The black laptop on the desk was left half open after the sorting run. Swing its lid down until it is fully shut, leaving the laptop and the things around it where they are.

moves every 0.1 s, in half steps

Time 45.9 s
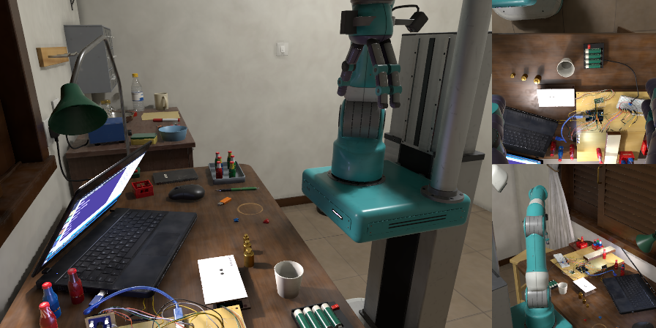C520 R547517387500600500526500403106t500437622i510562623m490562623e568472448

hold
R485502504499500502500
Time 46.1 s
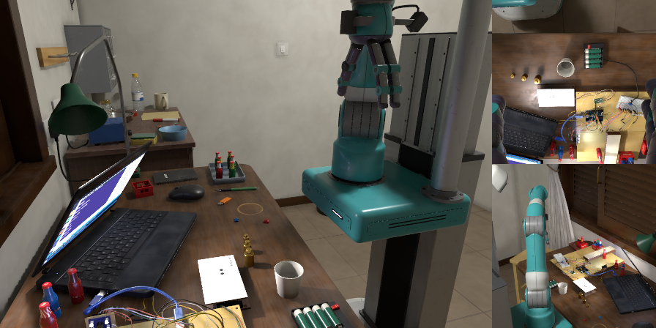C520 R546517387500600500526500403106t500437622i510562623m490562623e568472448

R462506507500502504500
R435512513500504509500
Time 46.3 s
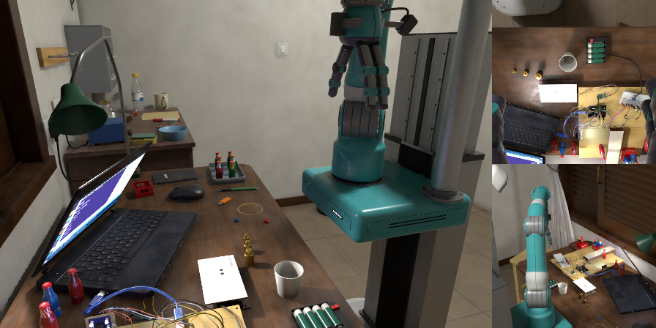C520 R541518388498600500525500403106t500437622i510562623m490562623e567472449

R413516519499506513500
R401518522499506513500
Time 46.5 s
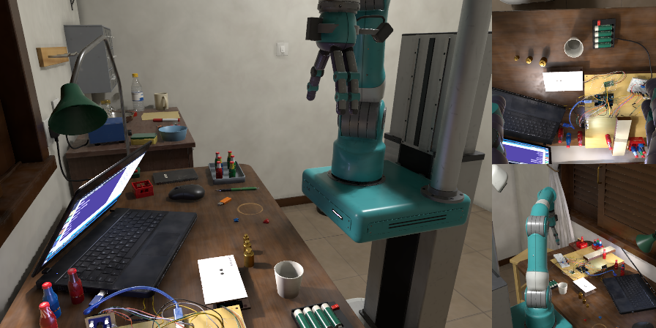C520 R531520390494600499522501403106t500437622i510562623m490562623e565472449

R398520523500506515500
R397520520500506515500
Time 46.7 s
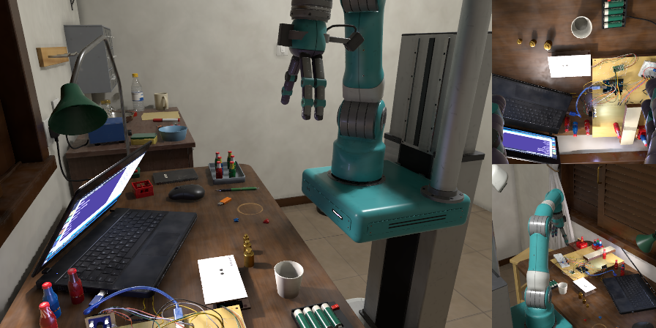C520 R520522393489599500520502402106t500437622i510562623m490562623e563473448

R399520521499506517500
R396520522499508517500
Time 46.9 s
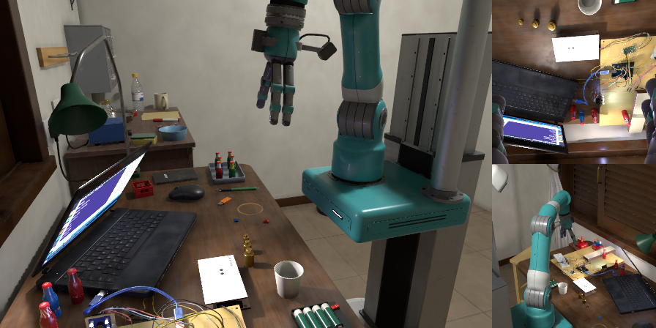C520 R509525395483599500518503402106t500437622i510562623m490562623e559474447

R399520521499508517500
R397522520498508519500
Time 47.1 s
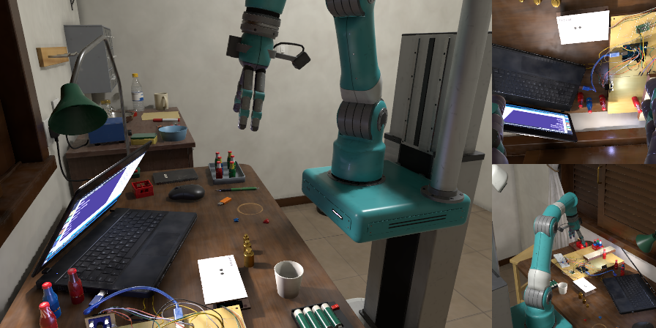C520 R498527397478597500514503401106t500437622i510562623m490562623e556475446

R399524521500508520500
R399524521500508520500
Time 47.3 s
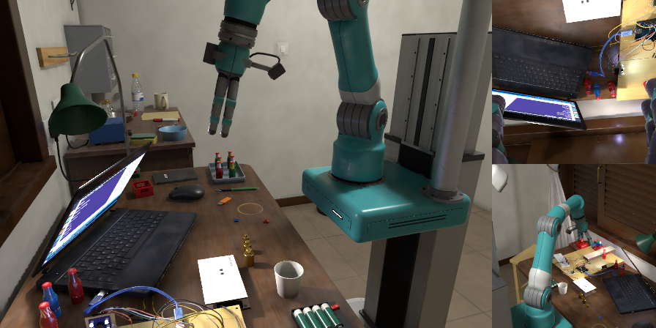C520 R486530400471596501511504401106t500437622i510562623m490562623e551477445

R400524519498508519500
R400526519497508521500
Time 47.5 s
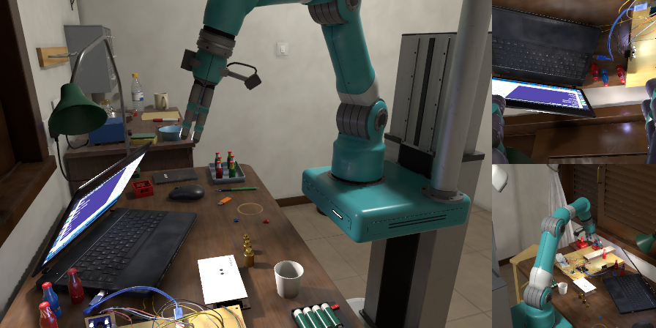C520 R475532402465594501508504400106t500437622i510562623m490562623e547479444

R399528521498508523500
R400528519498510523500
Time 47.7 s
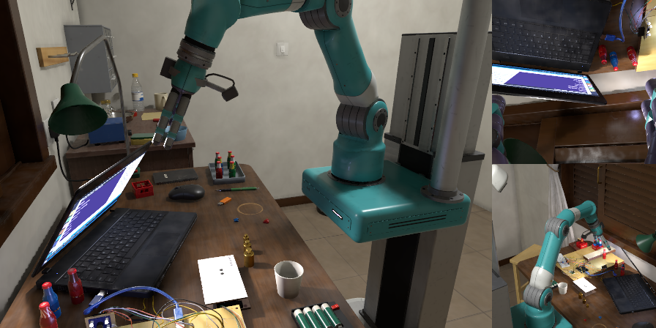C520 R464535404458591502504504400106t500437622i510562623m490562623e542481443

R400530519498510523500
R400532519499510526500
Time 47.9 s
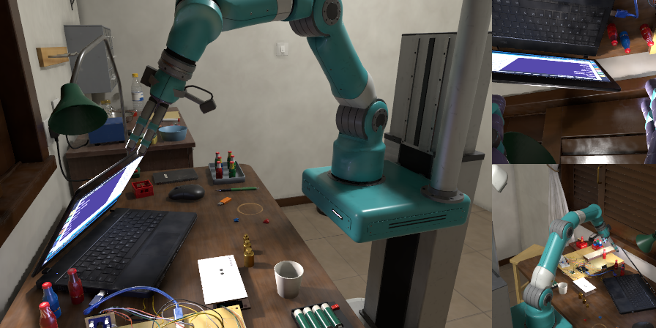C520 R453539407451587504500504400106t500437622i510562623m490562623e537485442

R402534518499512528500
R405538517497514531500
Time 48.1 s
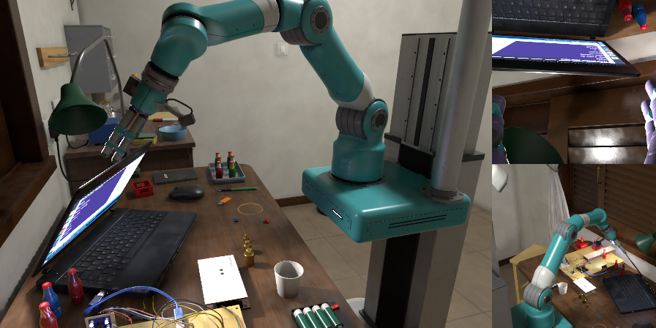C520 R443542409443582506494503400106t500437622i510562623m490562623e532489441

R408542516498514534500
R420542513499512532500
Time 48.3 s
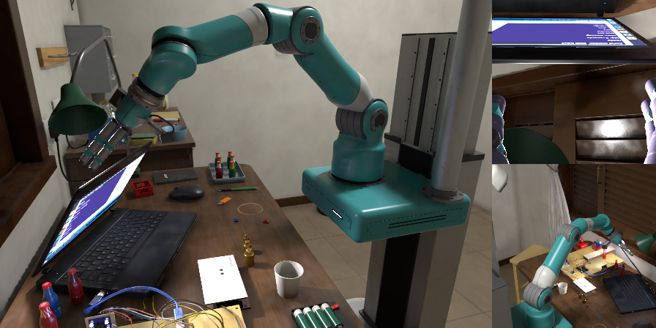C520 R433547411434574509489502401106t500437622i510562623m490562623e528493439

R437538509499510528500
R454532506498506519500
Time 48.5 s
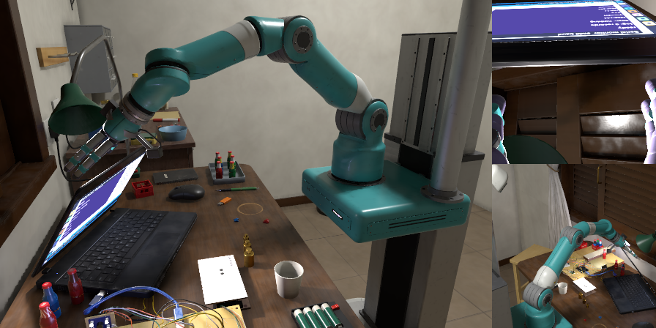C520 R427551412428569511485501401106t500437622i510562623m490562623e524497438

R465528504
R477520503
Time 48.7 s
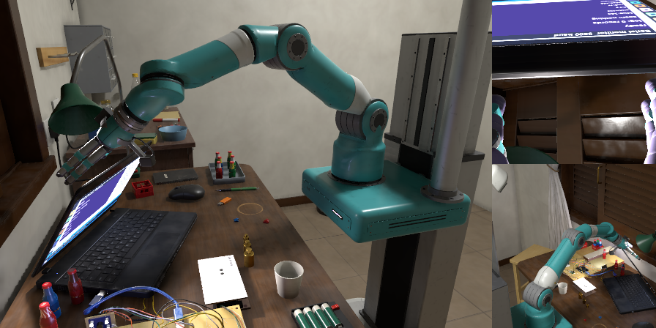C520 R423554412427567511485500401106t500437622i510562623m490562623e521501438

hold
hold
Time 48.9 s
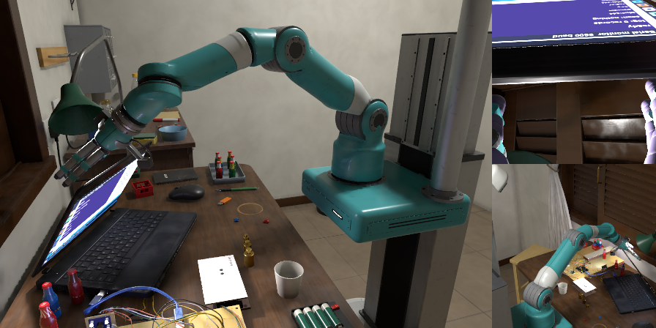C520 R423554412427567511485500401106t500437622i510562623m490562623e521502438

hold
R503502499
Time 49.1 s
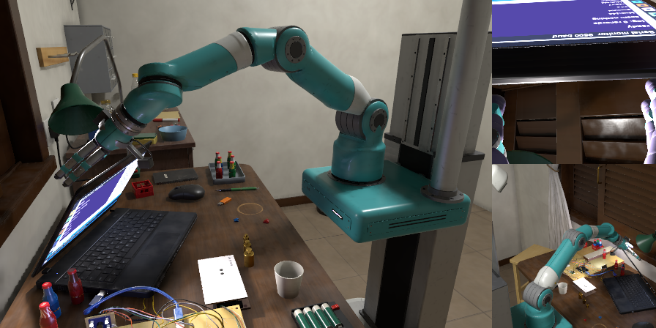C520 R423554412427567511485500401106t500437622i510562623m490562623e521502438

R515508496498500495500
R531516494499502488500
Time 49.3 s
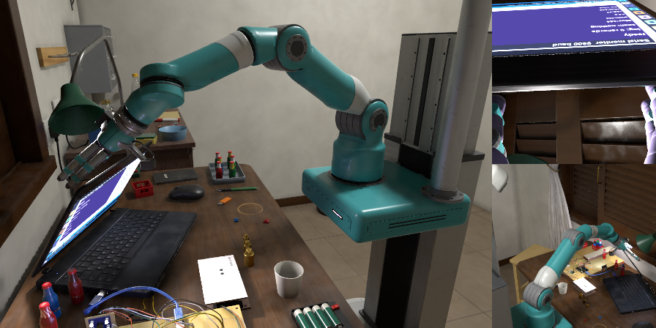C520 R425555412428569511485500401106t500437622i510562623m490562623e521501438

R546528494497502481500
R556538492497500477500
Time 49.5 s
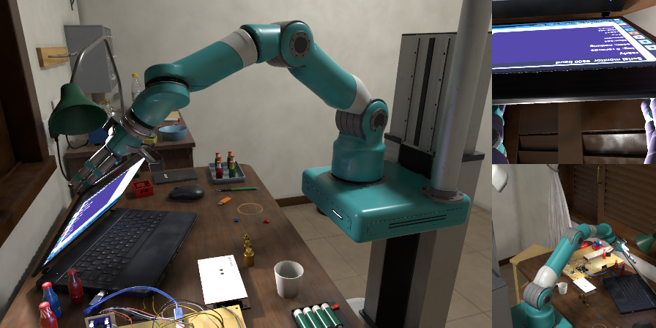C520 R431559411434574510484500401106t500437622i510562623m490562623e523500437

R560552492495500472500
R561562490495500467500
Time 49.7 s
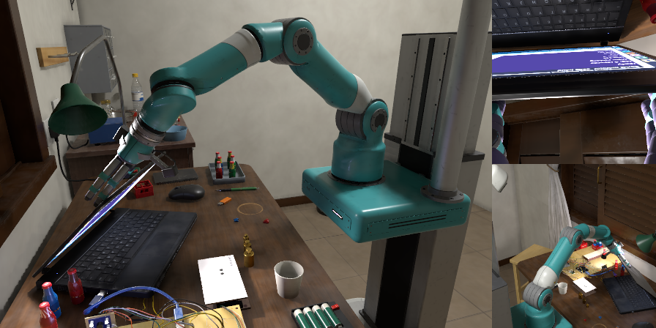C520 R437565410442581509484499401106t500437622i510562623m490562623e524498437

R557570490497498468500
R552576492497498468500
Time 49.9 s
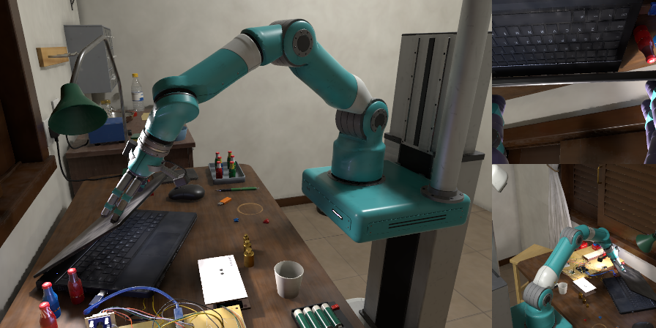C520 R444573409452587508485500401106t500437622i510562623m490562623e524499437

R544580495495500467500
R535582496494500469500
